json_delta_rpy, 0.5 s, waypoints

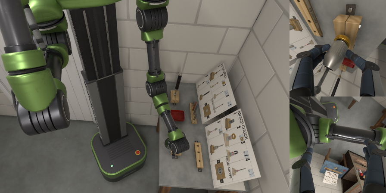R 212 -267 1704, 0 0 -100, 100 0 0, 126, tips 0 -75 146, 12 74 147, -12 74 147. L 444 257 898, -18 59 -79, -63 -68 -38, 39, tips 0 28 144, 12 -26 146, -12 -31 147. Camera 796 -236 2034, -53 34 -78, 49 87 4

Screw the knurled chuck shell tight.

{"right": {"position": {"x": 0.2, "y": 0.7, "z": 0.1}, "rotation": {"roll": 0.0, "pitch": 0.0, "yaw": -0.1}}, "left": {"position": {"x": -3.8, "y": 3.4, "z": -1.6}, "rotation": {"roll": 0.6, "pitch": 0.2, "yaw": -71.2}, "grip": 0.19, "thumb": {"thumb_x": 0.0, "thumb_y": -23.1, "thumb_z": -7.1}, "index": {"index_x": 0.0, "index_y": 18.4, "index_z": -5.2}, "middle": {"middle_x": 0.0, "middle_y": 22.1, "middle_z": -6.0}}}
